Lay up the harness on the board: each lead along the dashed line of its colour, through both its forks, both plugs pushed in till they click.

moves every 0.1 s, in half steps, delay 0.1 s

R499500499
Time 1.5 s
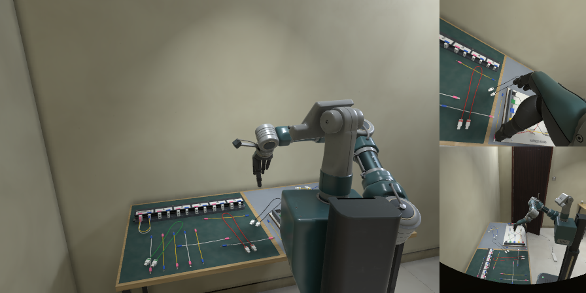C517 R535608501500600501502499600096t515488623i521606624m504606625r487607622l472604602e618561484

Rm500498500
Ri498500500m500481499r500489501l500498501
Ri496500500m500456485r500458494l502476507
Ri495500500m502446462r502437467l506446496
Rm502461457r503452448l507440467
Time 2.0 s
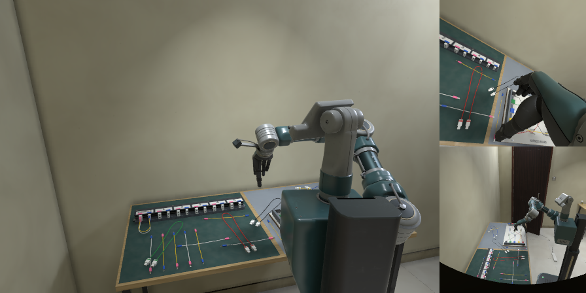C517 R535608501500600500502500600085t515488623i518605624m504570616r487574619l473587608e618561484

Ri498500500m502484471l505464455
Rr501497481l501491466
Rm500499494l500501485
Rm500500495r500500498l500501496
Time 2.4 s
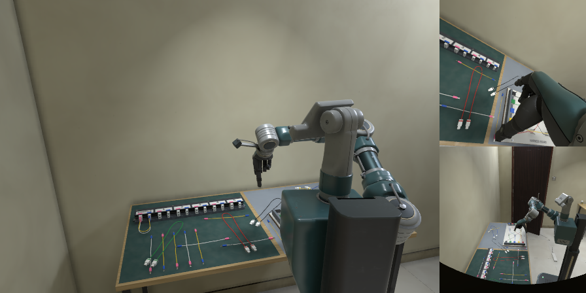C517 R535608501500600500502500600072t515488623i515605624m506543579r490539570l479538563e618561484

R497494497r500501496l500501498
R497480497e500482500
R497462497r500500498e500464500
R500450497e500454500
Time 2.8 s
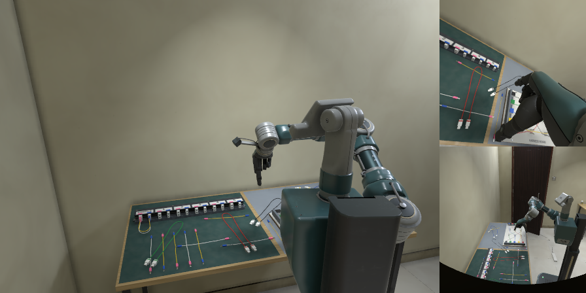C517 R535605501500600500501500600072t515488623i515606624m506543574r490540566l478539560e618560483

R500448497e500454500
R499452499e500456500
R499464499e500460503
R497482497e500476503
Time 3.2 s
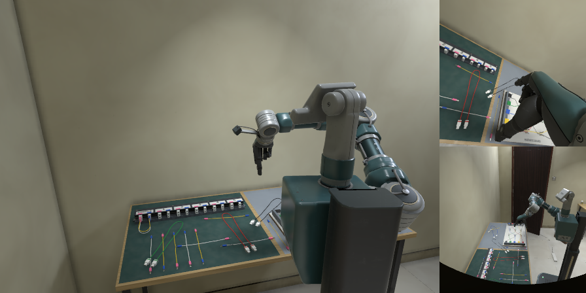C517 R535596501500600501501499600072t515488623i515606624m506543574r490540566l478539560e618550483

hold
hold
hold
hold
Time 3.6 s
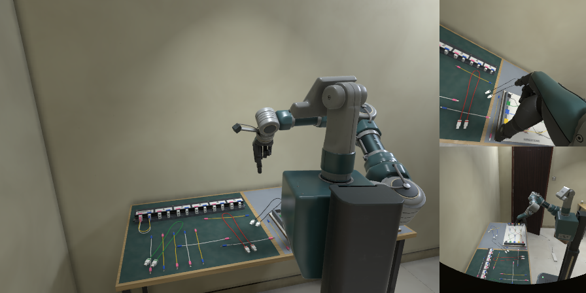C517 R535594501500600500501500600072t515488623i515606624m506543574r490540566l478539560e618547484

hold
B500499502
B500495508
B499488518
B499481529
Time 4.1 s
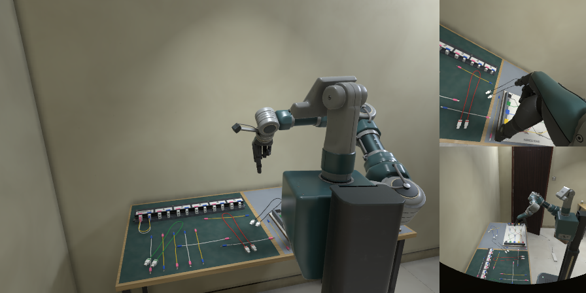C517 R535594501500600500501500600072t515488623i515606624m506543574r490540566l478539560e618547484

B499474539
B500468549
B500462557
B500457565
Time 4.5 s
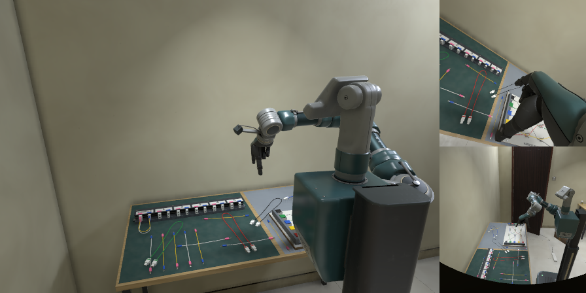C517 R533594495500600500489499599072t515488623i515606624m506543574r490540566l478539560e618547488

R501500499 B500453571
B501450578
B501447582
B501445585
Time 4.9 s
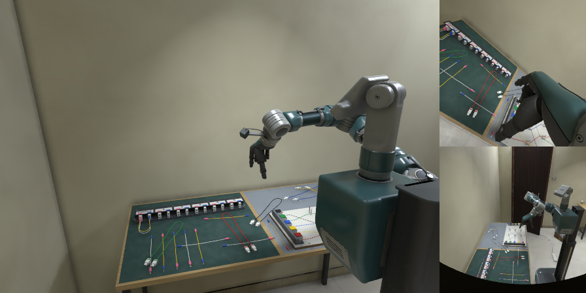C517 R533594486500600500469499595072t515488623i515606624m506543574r490540566l478539560e618547496

B501444586
B501444586
B501444586
B501445584
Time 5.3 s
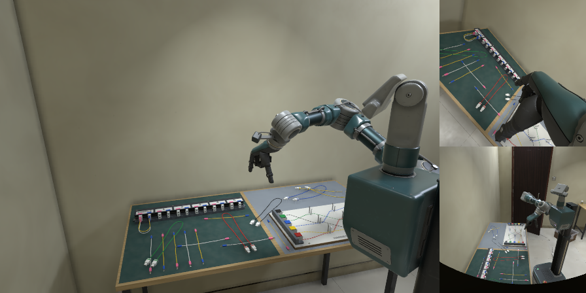C517 R534594477500600500449500586072t515488623i515606624m506543574r490540566l478539560e614547505

B501448580
B501451575
B501455569
B500460562
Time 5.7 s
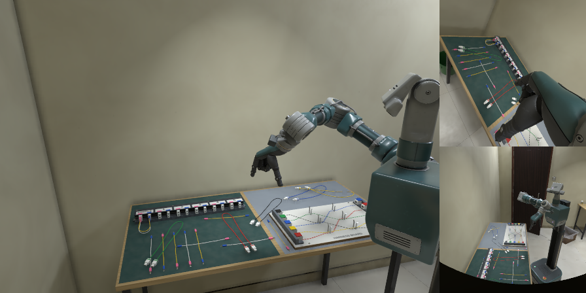C517 R538594468499600500431500572072t515488623i515606624m506543574r490540566l478539560e609547513

B499465554
B499471545
B499477536
B500484525
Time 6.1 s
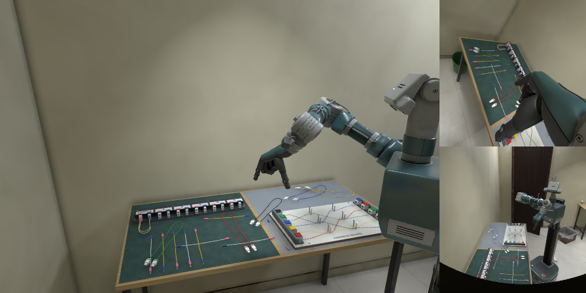C517 R541594461499600500420500561072t515488623i515606624m506543574r490540566l478539560e604547518

B500490515
hold
hold
hold
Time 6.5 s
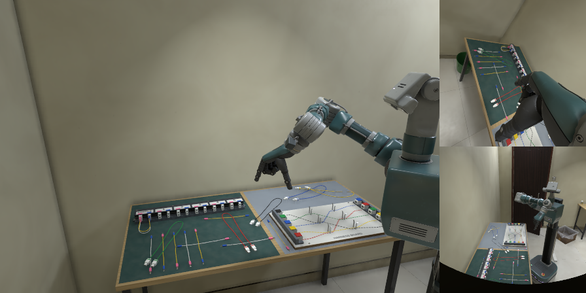C517 R542594460499600500417500556072t515488623i515606624m506543574r490540566l478539560e603547519

hold
hold
R502508509t500502500i500499500
R500520518t500507502i500493502
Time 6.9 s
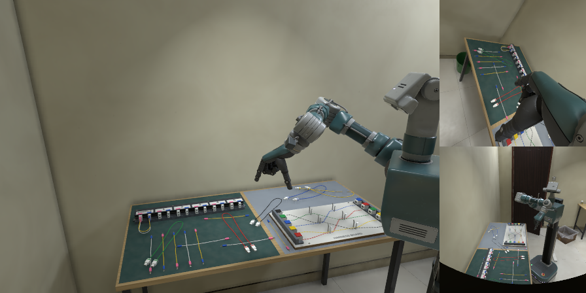C517 R542594460499600500418499557072t515488623i515605624m506543574r490540566l478539560e603547519

R501534534t500512501i500488501
R501544547t500515501i500485501
R502556560i500488500
R502562565t500510500i500488500
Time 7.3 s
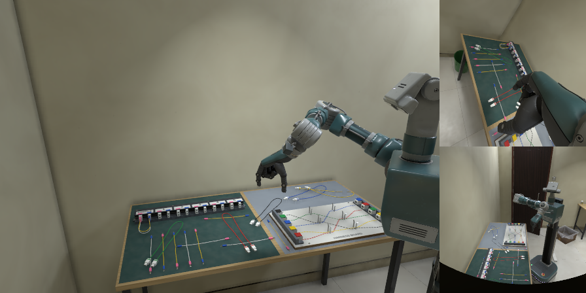C517 R542600466500600500417500556052t515500625i515592625m506543574r490540566l478539560e605551525

R501566571t500511500i500488500
R501568571t500511500i500488500e537542550
R501568571t500510500i500488500e540538548
R501568571t500509500i500490500
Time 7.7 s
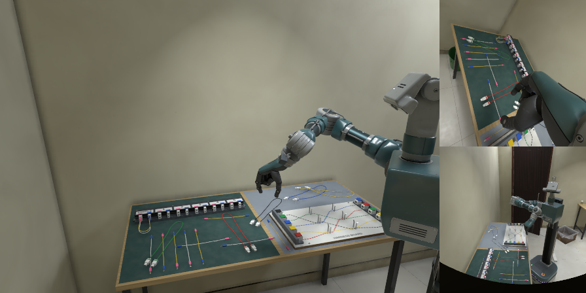C517 R542615483499600500417500556029t515515625i515575626m506543574r490540566l478539560e611560535

R501568571500498500500t500509500i500495500
R503570572t500504499i500493499
R503568572t502522494i503475492m500500498r500501498l501500498
R501568571t500503500i500499500m500500501r500501500l501500500
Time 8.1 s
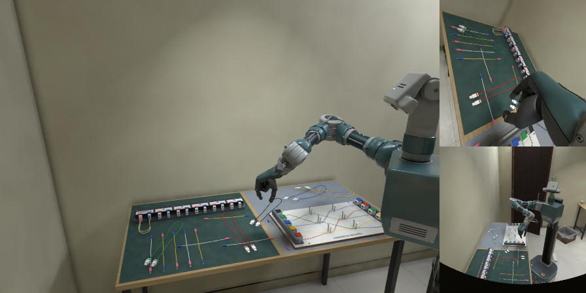C517 R543629498500600500417500556014t515525624i516564625m506543574r490540566l478539560e620568544

R500566572t501511498i501493498m500500499r500500499l500500499e538536525
R500568572t499493502i498513503m500500501r500500501l500500501e540532524
R501566571501500501500t499494501
R502566568
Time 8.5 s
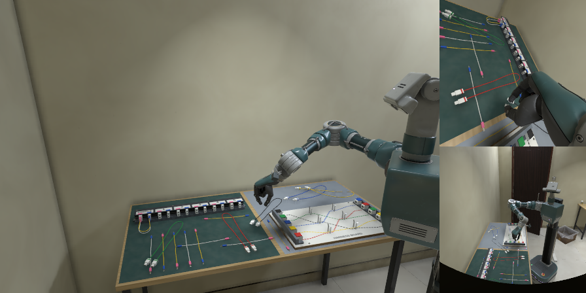C517 R543643513500600500417500556005t516532623i516561624m506543574r490540566l479539559e628576549

R502564565
R501562561
R501558555
R501552552e515522505
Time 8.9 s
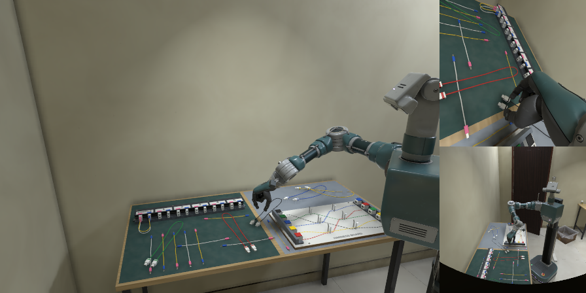C517 R543656526500600500417500555012t515527624i515566625m506543574r490540566l479539560e634584552

R503548546e511516504
R500542540
R501532528
R500520518
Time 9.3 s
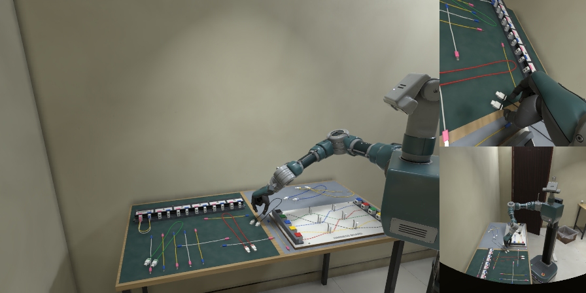C517 R543666536500600500417500555013t515527624i515566625m506543574r490540566l479539560e637588553

R501508507
hold
hold
hold
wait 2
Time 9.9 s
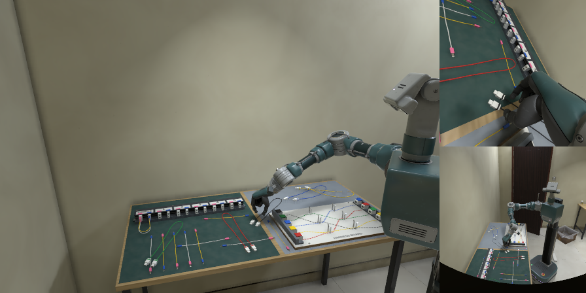C517 R543667538499600500417500555013t515527624i515566625m506543574r490540566l479539560e637589553

R500498494
hold
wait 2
R499508496
R499520493
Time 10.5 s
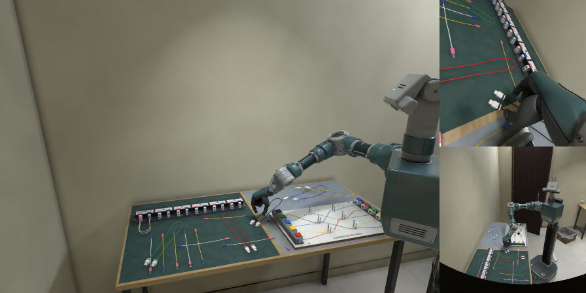C517 R543667537499600500417499555013t515527624i515566625m506543574r490540566l479539560e637589553

R499538490500498500500
R498548489
R498550491
R498540494
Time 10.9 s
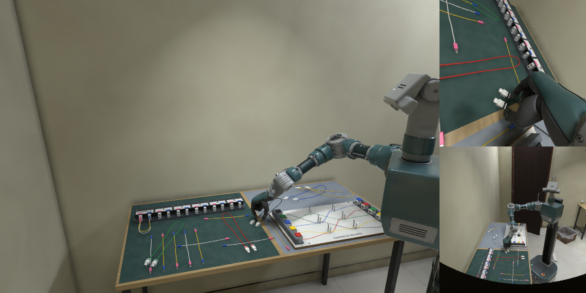C517 R543674536500600500416500555013t515527624i515566625m506543574r490540566l479539560e636593552

R500526497
R502514496
hold
R500502497
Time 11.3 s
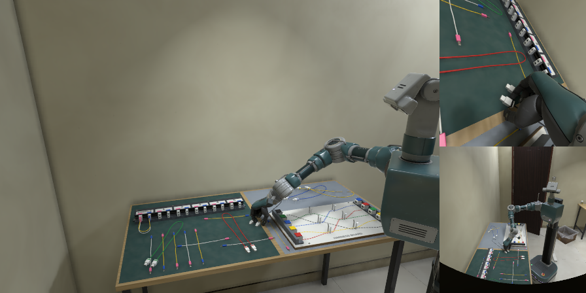C517 R543680536499600500416500555012t515527624i515566625m506543574r490540566l479539560e634597551

Rt500502500i500499500e496498498
Rt500504500i500497500
R500504497
Rt500504500i500496500
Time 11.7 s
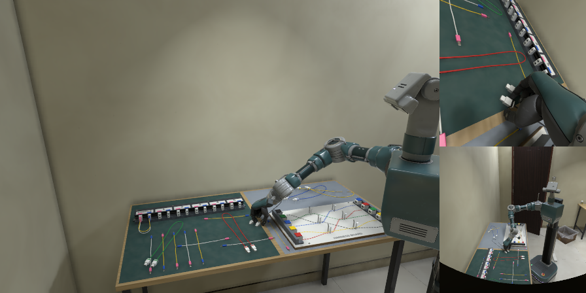C517 R542680536499600500416499555011t515528624i515565625m506543574r490540566l479539560e634597551

R503504497t500504500i500496500
Rt500505500i500495500
Rt500504500i501495500
Rt500504500i501494500
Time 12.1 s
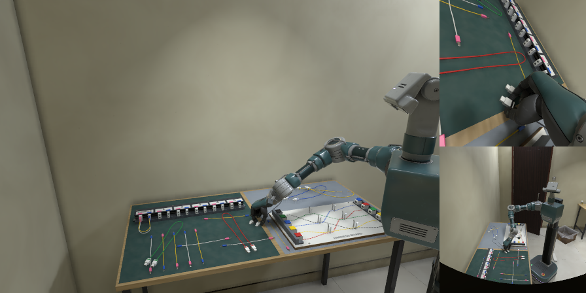C517 R542680536499600500416499555005t515533624i515563626m506543574r490540566l479539560e634597551

Rt500505500i501493500
Rt500506498i501491497m500500499r500500499l500500499
Rt501512495i502485494m500500497r500500497l500500497
Rt502518492i504480491
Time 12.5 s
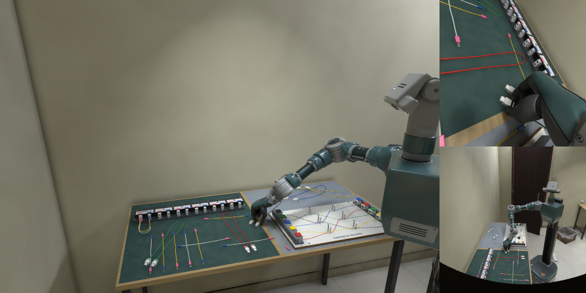C517 R542680536499600500416499555002t515535625i515561627m506543574r490540566l479539560e634597551

Rt502518493m500500497r500500497l501500497
Ri503481493m500500497r500500497
Rm500500497l501501498
Rt503517494m500500497r500500497l500500498
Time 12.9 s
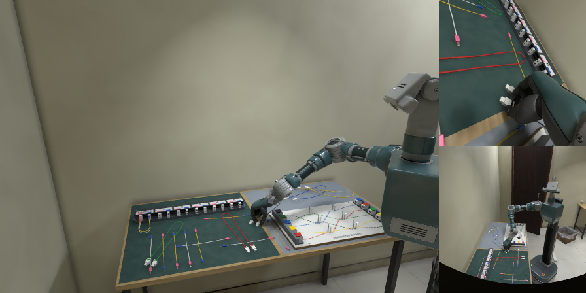C517 R542680536499600500416499555001t515536624i517560625m506544571r490540563l479540556e634597551

hold
Rm500500497r500500497l500500498
hold
Rm500500497r499501498l500501498
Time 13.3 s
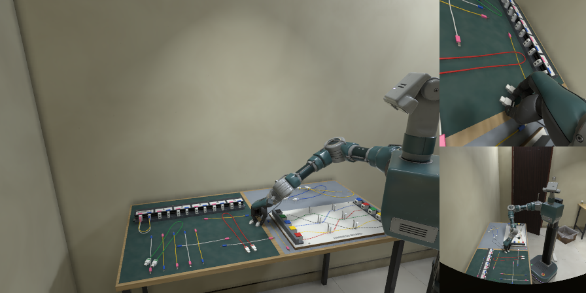C517 R542680536499600500416499555001t515536624i516560625m506544567r491540559l479540554e634597551

R503498497
R503486497
R503462497501498499500m500501498r500501499l500501499
R500432497501496499500e509460508
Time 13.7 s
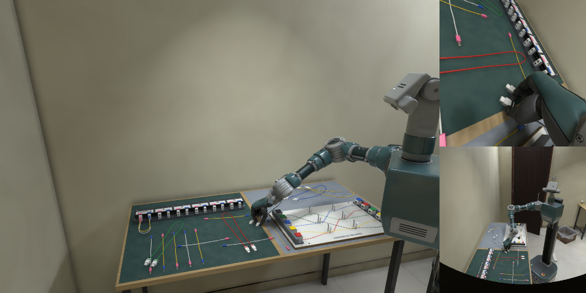C517 R543680536499600500416500555001t515535624i516560625m506544564r490541557l478541552e634596551

R499406496500492500500e514442509
R496390496500490500500i503482493r500502499
R493376495501486499500
R489366496501480499500e518430503
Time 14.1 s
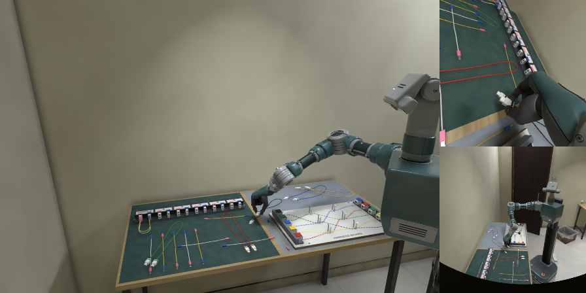C517 R542663536499600500414499551002t515535624i516560625m506545562r490542556l478542551e637586553

R487358498501476499500
R488356495501476499500
R486354494504476499500
R486354494506476500500e505442490
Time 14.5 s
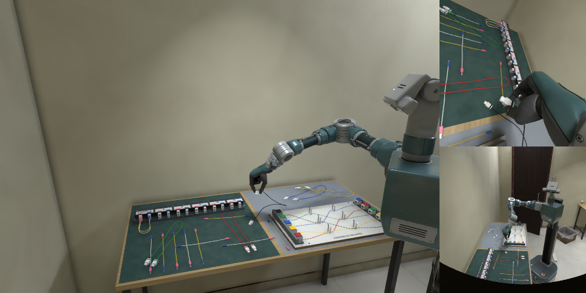C517 R540635535500600502407499538002t515535624i516560625m506545562r490543556l478542551e641573553

R488354495504474502500e504444489
R489354494504474502500e502448487
R492356494505474503500e498454486
R495354491507474502500e495454483
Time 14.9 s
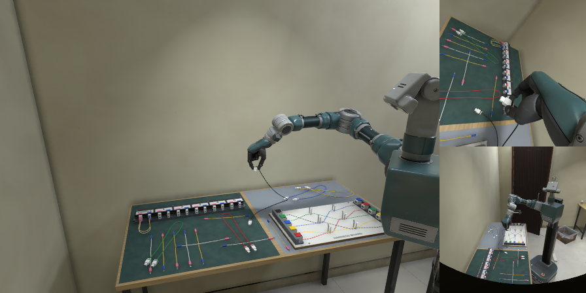C517 R538606535499600505402498521002t515535624i516560625m506545562r490543556l478542551e642562551

R502356490507472502500e495456483
R509356486508470503500e494458481
R515362487510470505500e497460481
R516370488511470504500e493464480
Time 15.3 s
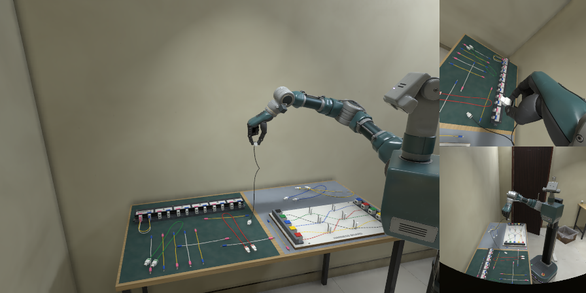C517 R537577534496599509400496502002t515535624i516560625m506545562r490543556l478542551e641552547

R515380490512468505500e490466480
R515394492514468506500e491470481
R516406497514466506500e493476483
R517416498515466508500e492480485
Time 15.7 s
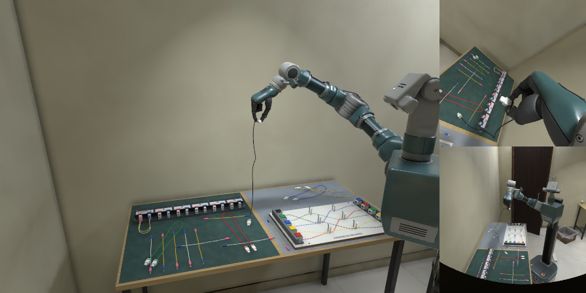C517 R540552533489598516402493479002t515535624i516560625m506545562r490543556l478542551e640545543

R516422500514466509500e491482487
R514424501514468509500e491482484
R511428501515468511500
R503432497516470512500
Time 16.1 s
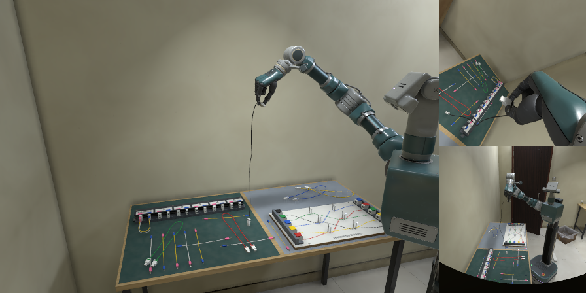C517 R543538533481596521409491459002t515535624i516560625m506545562r490543556l478542551e638540540

R485440495518472514500
R462454493519478515500
R445476490520482514500
R440498486522486513500
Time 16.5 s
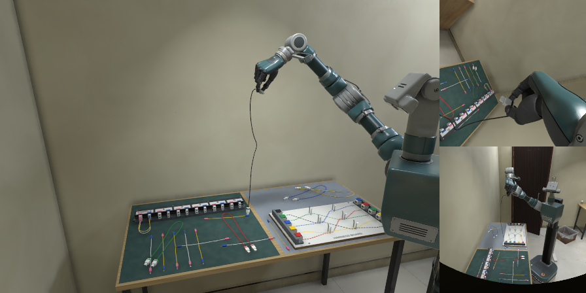C517 R540523534466590528422489439002t515535624i516560625m506545562r490543556l478542551e632537535

R458520486519486507500
R491538487513486499500
R532554491508484491500e526524533
R566566493504480483500e545532545
